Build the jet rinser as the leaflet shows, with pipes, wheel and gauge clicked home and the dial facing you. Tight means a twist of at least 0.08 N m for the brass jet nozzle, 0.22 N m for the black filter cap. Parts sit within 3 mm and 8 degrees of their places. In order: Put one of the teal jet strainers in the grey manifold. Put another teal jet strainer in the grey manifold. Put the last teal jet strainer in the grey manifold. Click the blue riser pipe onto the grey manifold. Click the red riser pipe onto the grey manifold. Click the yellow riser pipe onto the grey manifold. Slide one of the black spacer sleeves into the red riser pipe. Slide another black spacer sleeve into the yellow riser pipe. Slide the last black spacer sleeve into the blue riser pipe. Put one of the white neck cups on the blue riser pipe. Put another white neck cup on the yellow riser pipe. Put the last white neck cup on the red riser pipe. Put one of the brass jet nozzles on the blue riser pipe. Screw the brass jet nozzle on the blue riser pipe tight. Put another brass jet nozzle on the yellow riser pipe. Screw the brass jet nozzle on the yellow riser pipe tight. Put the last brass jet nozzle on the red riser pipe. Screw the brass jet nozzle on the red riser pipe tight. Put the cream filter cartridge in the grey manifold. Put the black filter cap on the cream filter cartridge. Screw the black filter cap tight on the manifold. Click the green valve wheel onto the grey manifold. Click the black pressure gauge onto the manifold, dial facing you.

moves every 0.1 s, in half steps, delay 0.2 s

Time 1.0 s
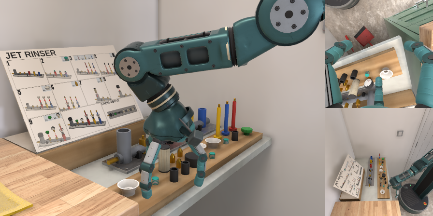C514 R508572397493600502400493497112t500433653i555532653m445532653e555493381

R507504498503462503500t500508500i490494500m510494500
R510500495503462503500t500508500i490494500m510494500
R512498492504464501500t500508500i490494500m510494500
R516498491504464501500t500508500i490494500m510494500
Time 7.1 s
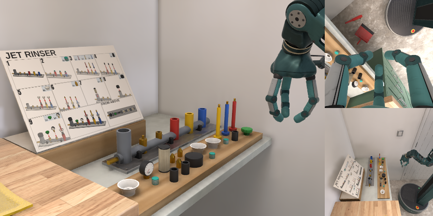C514 R581547430500600500484500401028t500477653i519511653m481511653e625524380

B543500510
B553501512
B561501514
B565501514
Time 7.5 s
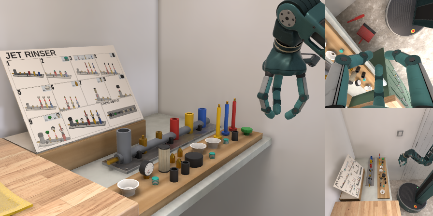C514 R574547439500600501486501401028t500477653i519511653m481511653e617524394

B566501514
B564501514
B558501513
B549500510
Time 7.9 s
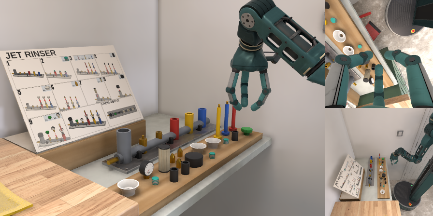C514 R559547461500600500490500400028t500477653i519511653m481511653e604524417

B538500508
B525500505
hold
hold
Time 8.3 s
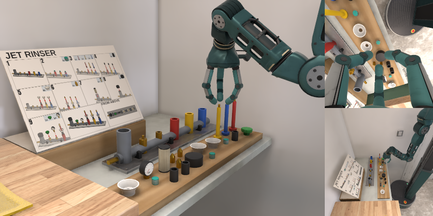C514 R547548476500600500493500400028t500477653i519511653m481511653e595524431

hold
B501500500 E508500
E530500
E563500
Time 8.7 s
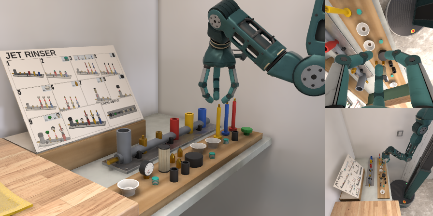C514 R547547476500600500493500400028t500477653i519511653m481511653e595524432

E597500
E624500
E636500
E633500
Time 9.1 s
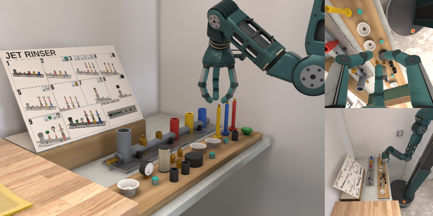C514 R546547477500600500493500400028t500477653i519511653m481511653e595524432

E613500
E580500
hold
hold
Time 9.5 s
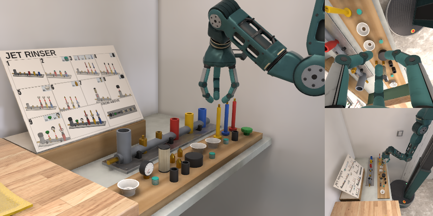C514 R547547477500600500493500400028t500477653i519511653m481511653e595524432

hold
hold
hold
hold
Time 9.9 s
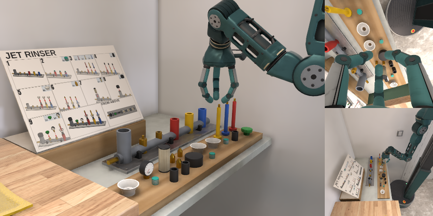C514 R547547477500600500493500400028t500477653i519511653m481511653e595524432

hold
R500514497500506500500
R499532493500512500500
R497558490500520500500
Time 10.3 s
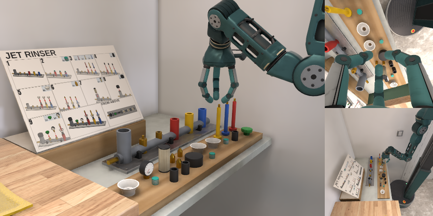C514 R547547477500600500493500400028t500477653i519511653m481511653e595524432

R495578488500524500500
R494590487500526500500
R494592487501526502500
R495588488501526502500
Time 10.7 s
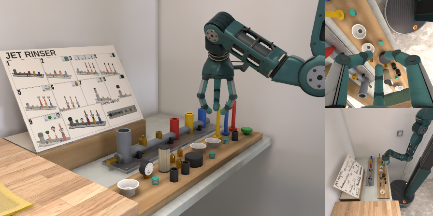C514 R546558475500600500481500402028t500477653i519511653m481511653e598524430

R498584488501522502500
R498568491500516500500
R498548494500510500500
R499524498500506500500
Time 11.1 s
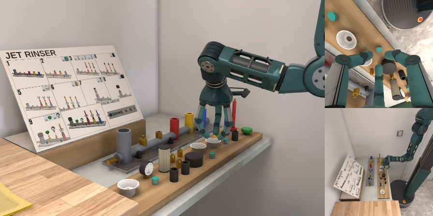C514 R545578472500600501463501407028t500477653i519511653m481511653e599524429

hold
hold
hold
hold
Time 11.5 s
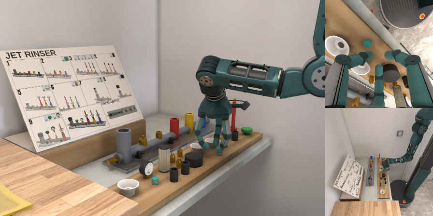C514 R545583472500600501460501409028t500477653i519511653m481511653e599524430

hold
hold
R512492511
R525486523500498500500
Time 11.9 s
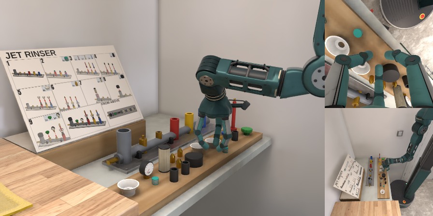C514 R545583472500600501460501408028t500477653i519511653m481511653e599524430

R543488542500496500500
R555496550500494500500
R550508547
R534514531
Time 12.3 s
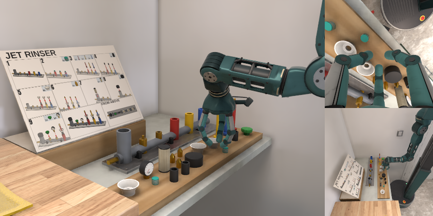C514 R551581478500600500461500408028t500477653i519511653m481511653e602524428

R517512517
hold
R500500500
R499498498500498500500
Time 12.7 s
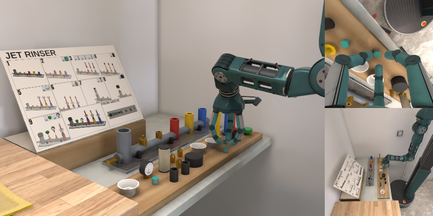C514 R557583484500600500463500407028t500477653i519511653m481511653e603524427

hold
R500500500
R500504500
R498518504
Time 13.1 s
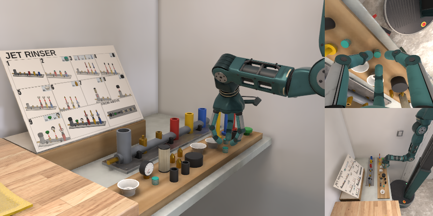C514 R557582483500600500464500407028t500477653i519511653m481511653e603524427

R496532508
R498534507
R500526503
R500514500
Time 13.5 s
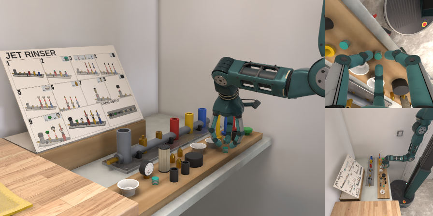C514 R557586484500600500463500407028t500477653i519511653m481511653e602524427

hold
hold
hold
Rt500505500i495497500m505497500
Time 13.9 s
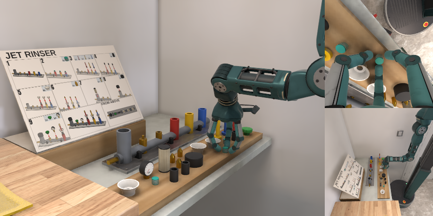C514 R557589485500600500463500407028t500477653i519511653m481511653e602524428

hold
Rt500505500i495497500m505497500
Rt500501499i498499499m502499499
Rt500510496i488493494m512493494
Rt500519490i476486484m524486484
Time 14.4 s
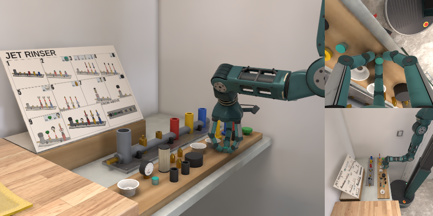C514 R557589485500600500463500407018t500482653i515509653m485509653e602524428

Rt500528482i466480471m534480471
Rt500531479i463479465m537479465
R500494500t500529481i465480469m535480469
R500488500t500528482i466480470m534480470
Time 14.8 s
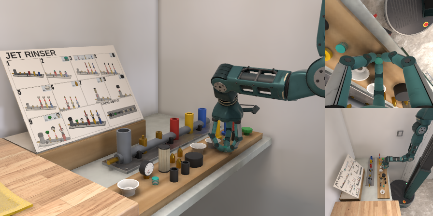C514 R557589485500600500463500407011t500486651i512507651m488507651e602524428

R500476500t500527482i467481471m534481471
R500464500
R500464500t500527483i467481472
R500480500
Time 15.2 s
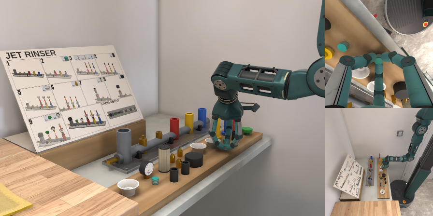C514 R557586485500600500463500407011t500486651i512507651m488507651e602524427

hold
Rm533481472
hold
R492492506
R480480520
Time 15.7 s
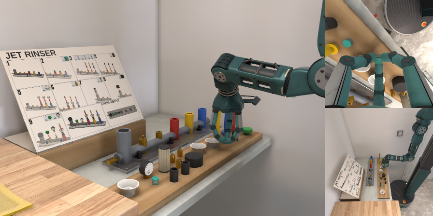C514 R557582485500600500463500407011t500486651i512507651m488507651e602524427

R458470538
R438468554502500499500
R425470566
R422472568
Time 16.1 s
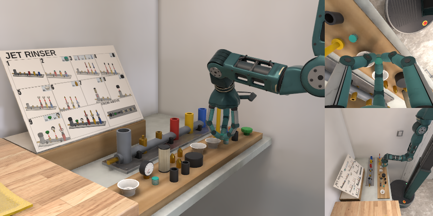C514 R551578490500600500463500407011t500486651i512507651m488507651e594524434

R421474571
R423474570503502500500
R424474571
R424476571
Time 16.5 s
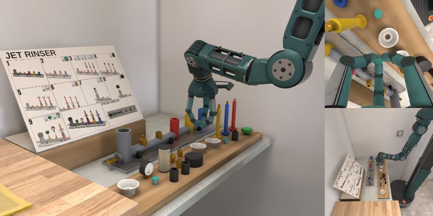C514 R537573502501600501463501407011t500486651i512507651m488507651e582521444

R433480567502500499500
R446488553
R466500534
R486510514
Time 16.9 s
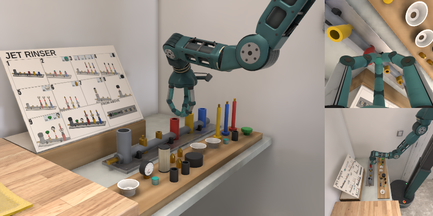C514 R521568517502600502463502407011t500486651i512507651m488507651e563509459

R500512503
hold
hold
hold
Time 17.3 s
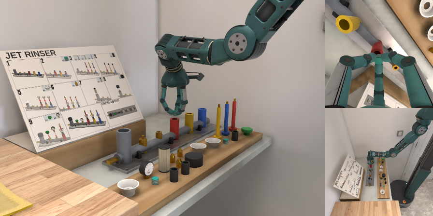C514 R518570521502600502463503407011t500486651i512507651m488507651e561507461

R494504505
R492504509
hold
hold
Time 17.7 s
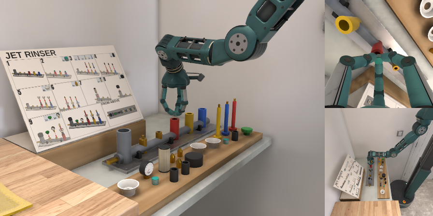C514 R517570521502600502463503407011t500486651i512507651m488507651e560506462

R500500500
hold
hold
R500506500
R500512500
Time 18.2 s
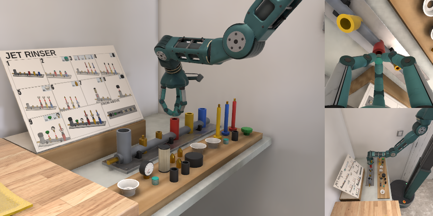C514 R517570522502600502463503407011t500486651i512507651m488507651e560506462

R500516500
R500512500
R500510500
R500508500
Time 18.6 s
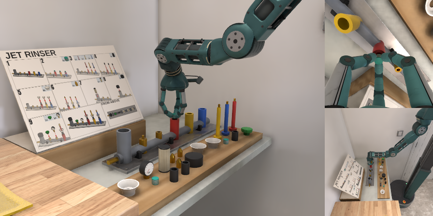C514 R517573522502600502463503407011t500486651i512507651m488507651e560506463

R500506500
hold
hold
Rt500514492i482490488m518490488
Rt500499500i499500500m501500500
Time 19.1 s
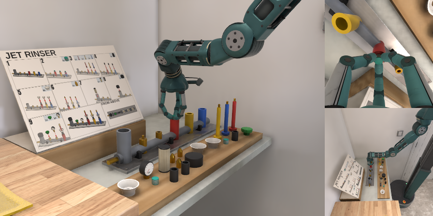C514 R517574522501600502463503407011t500486651i512507651m488507651e559506463

Ri501500500m499500500
Rt500499500i501501500m499501500
Rt500499500i501501500m499501500
Rt500498500i502501500m498501500
Rt500494500i507504500m493504500
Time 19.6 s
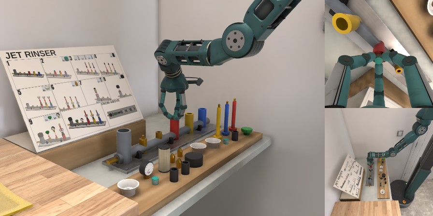C514 R517574522501600502463503407016t500483651i514508651m486508651e559506463

Rt500493501i509505501m491505501
Rt500495501i509505502m491505502
Ri504502501m495503501
Ri500500501m499500500
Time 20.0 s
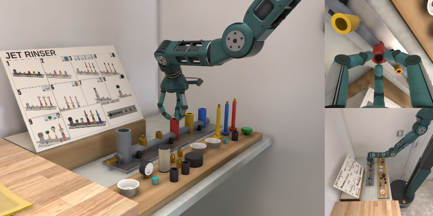C514 R517574522502600502463503407029t500477652i520512652m480511651e560506463

Ri499499500m501499500
hold
hold
R495478488500498500500t500504500i496498500m504498500
R488458473502494499500t500509497i489494495m510494496
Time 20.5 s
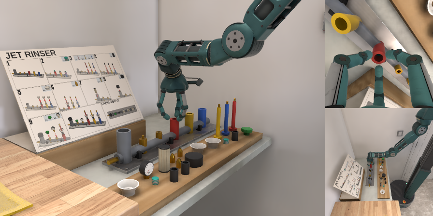C514 R517574522502600502463503407033t500476652i522512653m478512652e559506463

R475450442503488500500t500502500i498499500m501499500
R466456416503482500500t500505498i493496497m507496497
R464466397503480500500t500514493i483490490m517490490
R462476393502480499500t500502499i497498499m503498499
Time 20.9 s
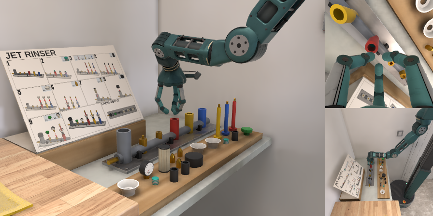C514 R512566511501600504470504405021t500481651i516509651m484509651e561510455

R466486391502484499500t500494503i507504504m493504504
R470490389502488499500
R477496389
R481500388503498500500i503502501
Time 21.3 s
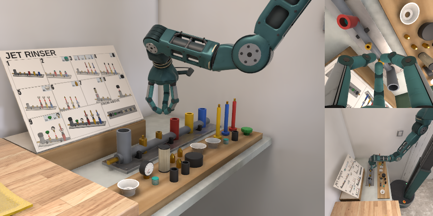C514 R506562489501600507481507402019t500481652i515509651m485509651e563514444

R486506387503502500500
R490510386502506499500
R494516387500510500500
R497522388500510500500
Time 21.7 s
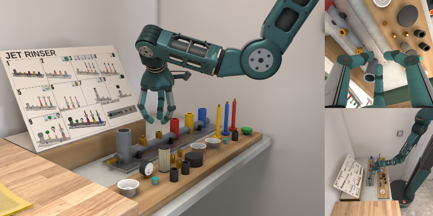C514 R503562466501600509480509402024t500480652i518510652m482510652e563515434

R500530391502512499500
R501538392502512499500
R501554402500512500500
R502564415500512500500
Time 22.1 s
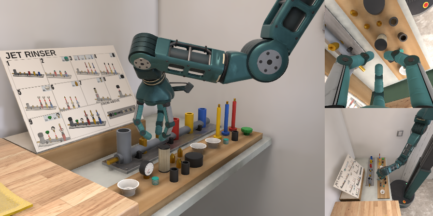C514 R503568444502599511472511404024t500480652i518510652m482510652e562515426

R502566443
R501556470500504500500
R501534492
hold
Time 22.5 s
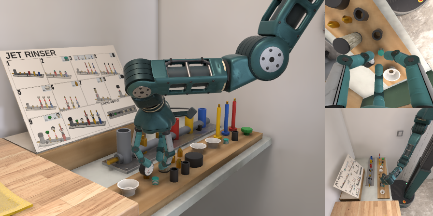C514 R503580431503599511467512406024t500480652i518510652m482510652e560513421

hold
hold
R498518504
R495534507
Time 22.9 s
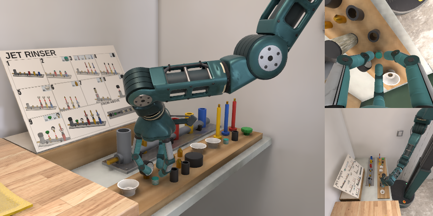C514 R503583431503599511467511406024t500480652i518510652m482510652e559513421

R495534507
R497524503
R500514500
hold
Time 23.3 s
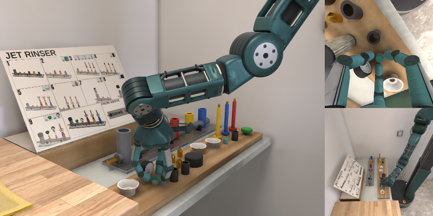C514 R502589432503599511467511406024t500480652i518510652m482510652e556511420

hold
hold
Rt500505500i496498500m504498500
hold
Rt500505500i496498500m504498500
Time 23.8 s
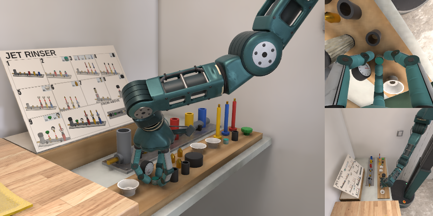C514 R502589432503599511467511406024t500480652i518510652m482510652e556511420

Rt500504499i495497498m505497498
Rt500512494i484491491m516491491
Rt500520488i475485482m525485482
R500496500
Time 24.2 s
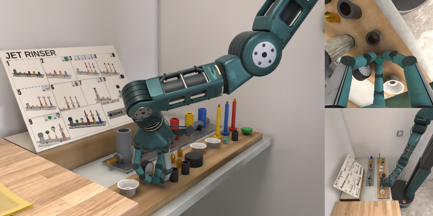C514 R502589432503599511467511406015t500485652i514508652m486508652e556511420

R500488500t500518490i477487484m524486484
R500476500t500519489i475486482m526485482
R500462500t500520488i474485481m527484480
R500464500
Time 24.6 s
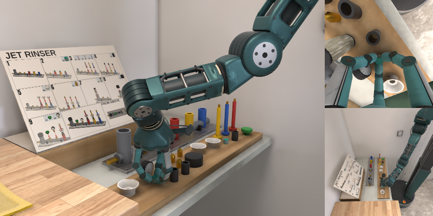C514 R502588432503599511467511406012t500487651i513507651m487507651e557511421

hold
R500496500
R500500500
hold
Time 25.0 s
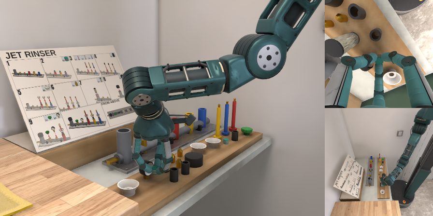C514 R502582432503599511467511406011t500487651i513507651m487507651e558512421

R501486504
R502464512
R503446531500496500500
R505436556499492498500
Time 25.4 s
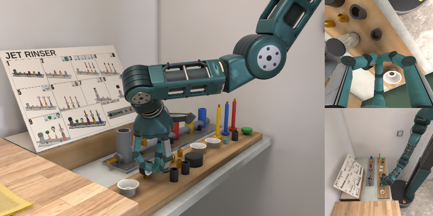C514 R502579432503599511467511406011t500487651i513507651m487507651e559513421

R509438579499490498500
R510448593500490500500
R514460601500490500500
R515468602500490500500
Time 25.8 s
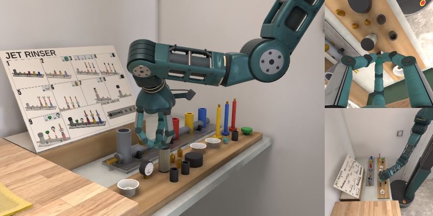C514 R504567447502599510473510404011t500487651i513507651m487507651e563515427

R514474603500490500500
R517478604500492500500
R519482604500492500500
R522486604
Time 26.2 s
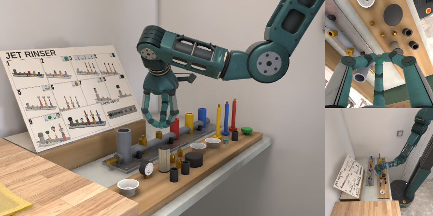C514 R507561468502600509479509403011t500487651i512507651m487507651e566517435

R523490606501496502500
R526492606
R529494603500500500500
R534496602500502500500
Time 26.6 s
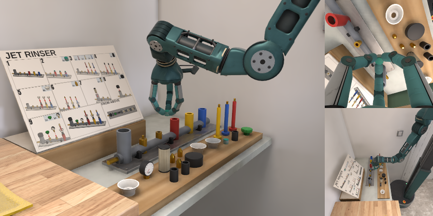C514 R511559490501600509482509402011t500487651i512507651m487507651e567516443

R535500601500506500500
R541504602502508499500
R541506599500510500500
R544510599500512500500
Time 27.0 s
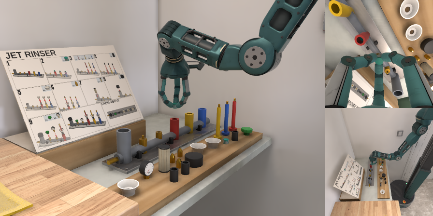C514 R519559510502600508479508403011t500487651i512507651m487507651e567514452

R544514596500514500500
R547520594500514500500
R543530582501514502500
R534538563503510500500
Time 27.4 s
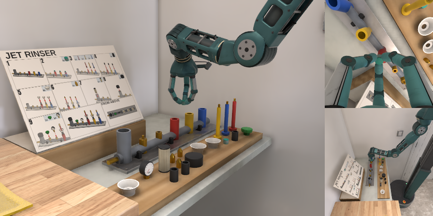C514 R526561528503600507471507404011t500487651i512507651m487507651e567511460

R521538540502506499500
R509528516
R501516502
hold
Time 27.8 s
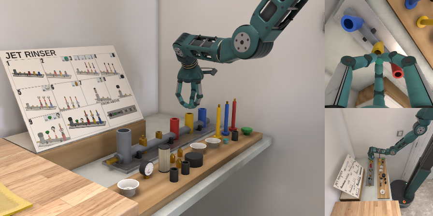C514 R533569540503600507466507406011t500487651i512507651m487507651e567506469

hold
R500500500
hold
R498502504
